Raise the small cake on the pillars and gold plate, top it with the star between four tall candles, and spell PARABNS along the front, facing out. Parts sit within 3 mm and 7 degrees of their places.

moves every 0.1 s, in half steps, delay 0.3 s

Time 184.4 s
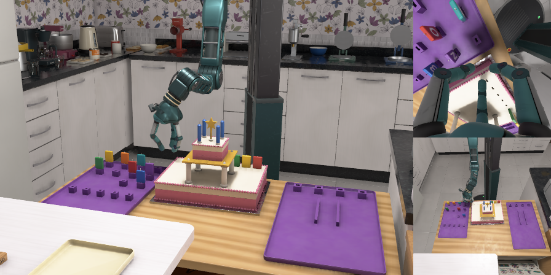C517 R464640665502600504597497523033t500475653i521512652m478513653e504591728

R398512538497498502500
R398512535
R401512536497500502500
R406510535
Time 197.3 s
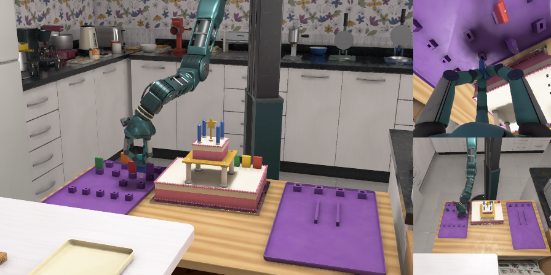C517 R451640634500600500597500523004t500493647i515509651m494503648e493578699

R589458520504498499500t500514491m521488483
R593466522i470483478
R593470522503498498500
R596476522505498496500
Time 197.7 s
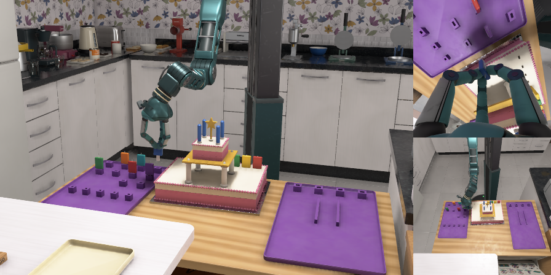C517 R468629638500600502597500524004t500493647i515509651m494503648e501583704

R596482522506498498500
R597492521t500513492i471483479m520488484
R596504522504500499500
R583522519505500496500
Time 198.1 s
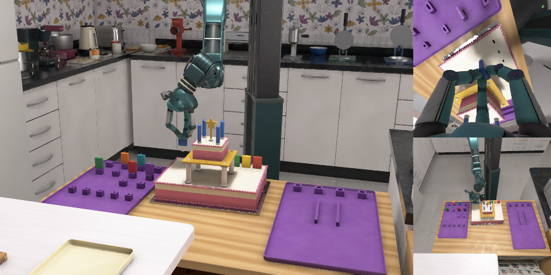C517 R488623643500600504597499525004t500493648i515509651m494503648e508585708

R565538516503498498500
R541550511i472484480m519489485
R519550505502500499500t500512492
R507538500
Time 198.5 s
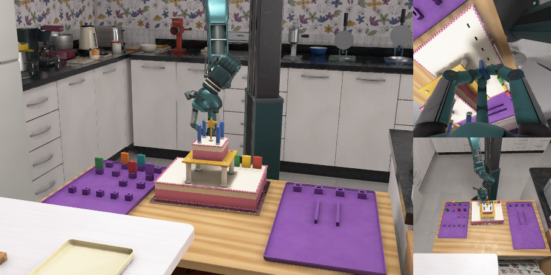C517 R505626647501600506597497525004t500493648i515509651m494503648e513586711

R502522499
R500510500
hold
R500502500
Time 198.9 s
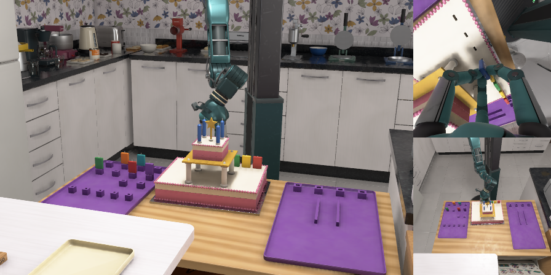C517 R509635648501600507597497526004t500493648i515509651m494503648e515587713

hold
R500500500
hold
hold
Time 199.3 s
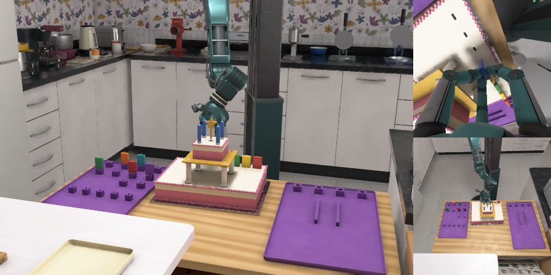C517 R509636648502600507597497526004t500493648i515509651m494503648e515587713

R498500501494504499500
R498502501492506499500
R498504501494504499500
R500506500
R500512500
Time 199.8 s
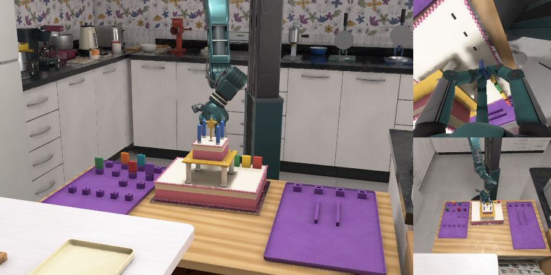C517 R509636648502600504597497523004t500493648i515509651m494503648e515587715

R500514500
R500510500
hold
hold
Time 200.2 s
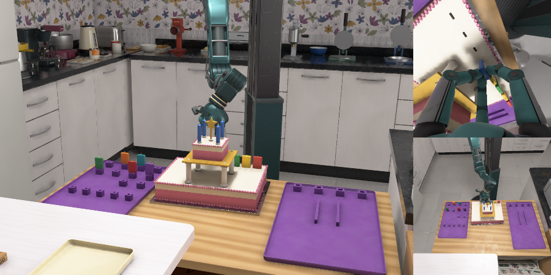C517 R509639648502600503597497523004t500493648i515509651m494503648e515588715

hold
R500512500
R500522500
R500522500
R500516500
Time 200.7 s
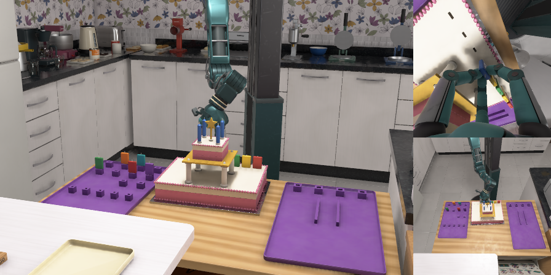C517 R509639648502600503597497523004t500493648i515509651m494503648e515588715

hold
R498506501
hold
hold
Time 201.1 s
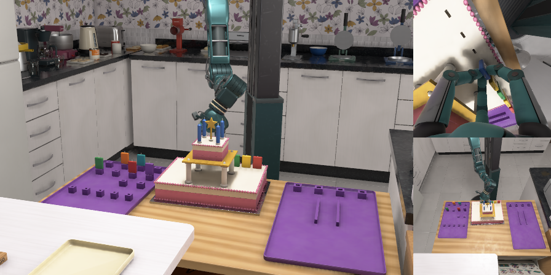C517 R509643648502600503597497523004t500493648i515509651m494503648e515588715

Rt500510493i474485482m517490487
Rt500500499i486492492m505497496
Rt500487504i501500499m490506503
Rt500483505i506503501m485509505
Rt500483505i507504502m483510505
Rt500492502m489506503
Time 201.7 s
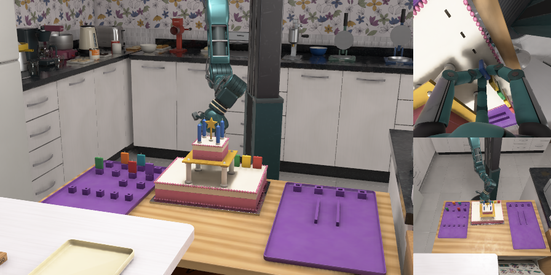C517 R509643648502600503597497523008t500490648i515509651m493504648e515588715

Rt500498501i502501501m497502501
Rt500501500
R500484500m502499500
R500456500
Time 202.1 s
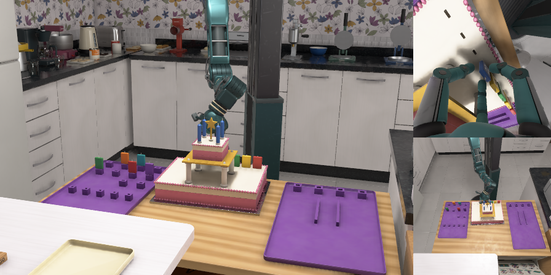C517 R509644648502600503597497523035t500474653i522512653m477513653e514588716

R488448504
R467464513
R441488525500500500500
R417504534
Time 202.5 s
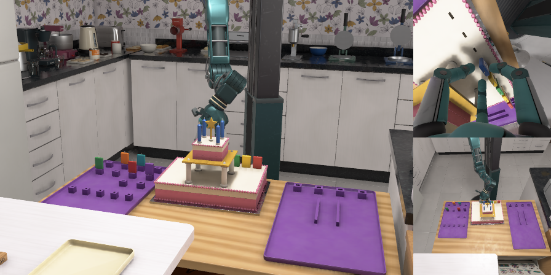C517 R509637648502600503597497523033t500475653i521512653m479512653e515588715

R403512537498500501500
R399516540
R398518541
R398518538500498503500
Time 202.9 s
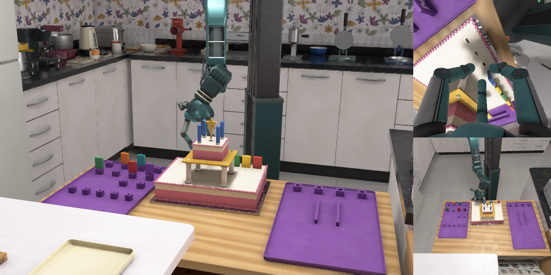C517 R491636654502600502597497523032t500475653i521512653m479512653e510590722

R398516538498498504500
R399516540
R399516540
R398518541498500501500
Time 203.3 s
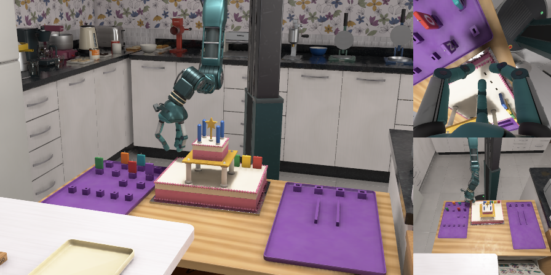C517 R472639662502600502597498524032t500475653i521512653m479512653e506591727

R399516540
R401516539498498504500
R410514534
R426512529
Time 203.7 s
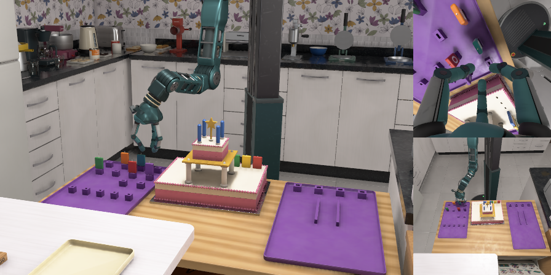C517 R447643672502600501597498524032t500475653i521512653m479512653e501591729

R445508520
R467506513
R482502506
hold
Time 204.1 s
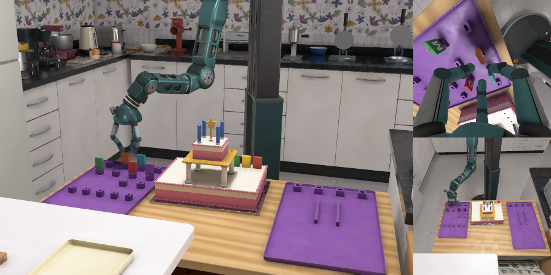C517 R431646678501600500597499525032t500475653i521512653m479512653e495590728

R498500501
hold
hold
hold
R502518499500502500500t500506500i495497500m505497500
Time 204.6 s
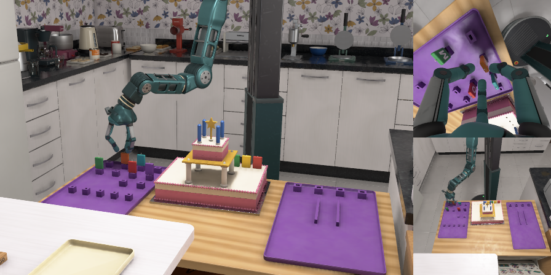C517 R428646679500600500597500525032t500475653i521512653m479512653e494589728

R502534499500504500500
R500532500500504500500t500506500i495497500m505497500
R499520498t500506500i494497500m505497500
Rt500505498i494497497m505497497
R500502500t500514493i482490490m518490490
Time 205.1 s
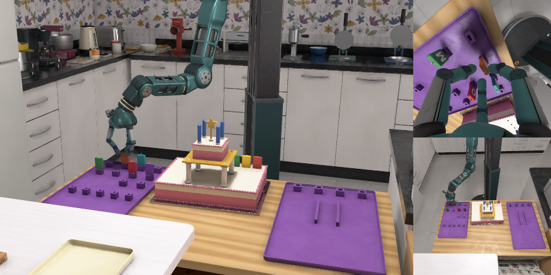C517 R428651679500600500597500523023t500480653i517510653m483510653e494589727

Rt500516491i479488486m520488487
Rt500516491i477487485m521488487
Rt500514492i475486483m519489487
R500496500t500512493i475486484m517490488
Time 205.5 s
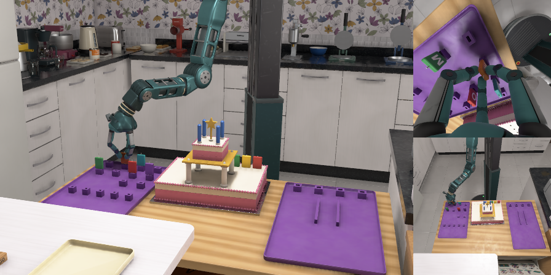C517 R428653678500600500597500523009t500488650i514508652m490506650e493589727

R500478500t500510494i476486485m516491489
R502456499t500509495i477487486m514492490
R511436494i478487487m513492491
R527426489t500508496i479488487m513493491
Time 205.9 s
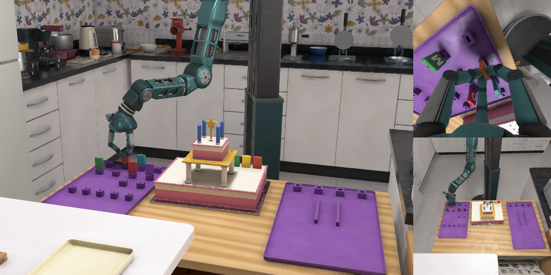C517 R428652679500600500597500523005t500492649i514508652m493504649e494589727

R553432480502500499500t500507496i480488488m512493492
R575444470503498498500m511494493
R590462463503498498500t500506497i481489489m510494494
R598476460t500505497i482490490m509495494
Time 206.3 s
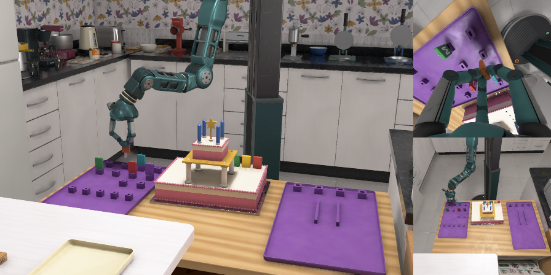C517 R432638677500600500597500523005t500492649i515509653m493504649e496590728

R599488459504500499500
R599496459t500504498i483490491m508495495
R598500457503498498500i484491491
R599502459505498496500m507496495
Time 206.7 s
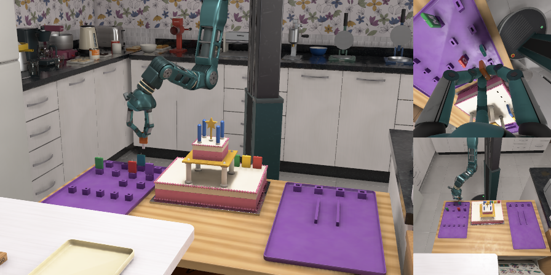C517 R452631669500600502597499523006t500492649i515509653m493504649e502590727

R599502459t500504498m507496496
R598502460503500498500i485491492
R596502461t500503498m506496496
R592504462503498498500
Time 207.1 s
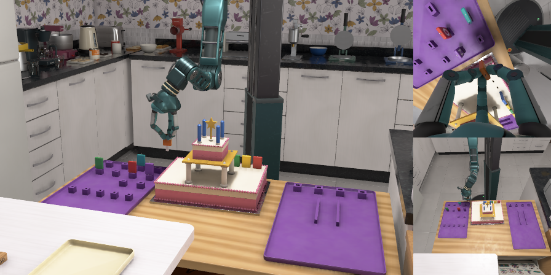C517 R474630660501600505597498524006t500491649i515509653m493504649e506590723

R577510469
R556518477
R529520488t500505498i483490491m508495495
R509518495i483490490
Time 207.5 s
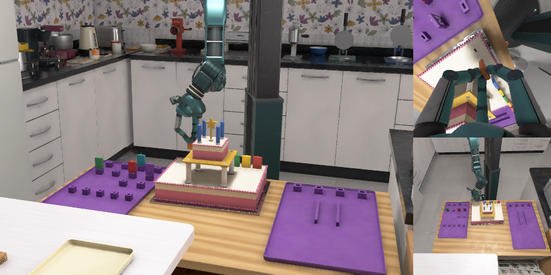C517 R494631652501600507597497525006t500491649i515509653m493504649e511588716

R500512500
R498506501499500498500i484491491
Rt500503498i485491492m506496496
Ri486492492
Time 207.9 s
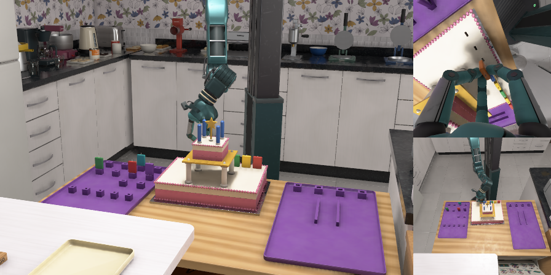C517 R500635650502600507597497525006t500491649i515509653m493504649e512588715

Rt500502499i486492493m505497497
hold
Rt500503498i485491492m506497496
hold
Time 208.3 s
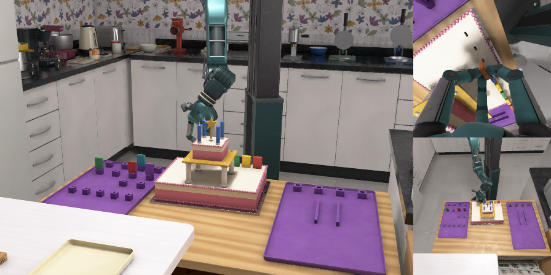C517 R500636650502600507597496525006t500491649i515509653m493504649e512588716

hold
R501502502502500503500t500504498i484491491m507496496
R502506503504500505500t500505498i482490490m509495495
R501506502t500506497i482489489m510494494
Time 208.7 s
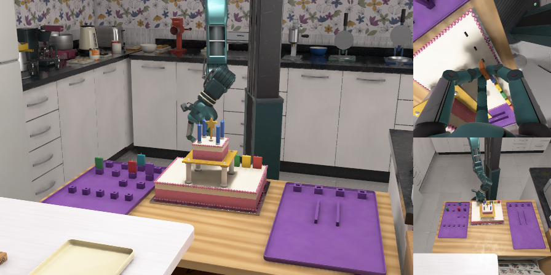C517 R500636650502600507597496525006t500491649i515509653m493504649e512588716

R500506500m509495494
R500510500t500505497i483490490
R498514501t500504498i484491491m507496495
R498510501m507496496
